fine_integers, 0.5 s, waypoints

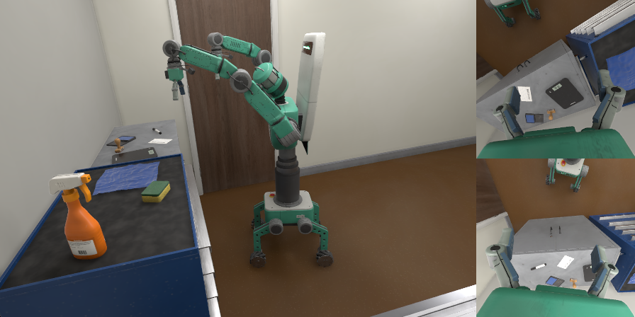R 396 -57 1226, 0 0 -100, 0 100 0, 116. L 535 360 1204, 0 0 -100, 0 100 0, 116. Base. Camera 156 1689 1439, 9 -92 -39, -100 -6 -8
39592,-5746,122633,-1,-31412,24,11597,53540,36039,120351,1,31410,-29,11598,0,0,0

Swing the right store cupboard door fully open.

39804,-5934,122433,-1,-31403,23,11597,53752,35852,120351,1,31439,-22,11598,-4895,-3686,1028
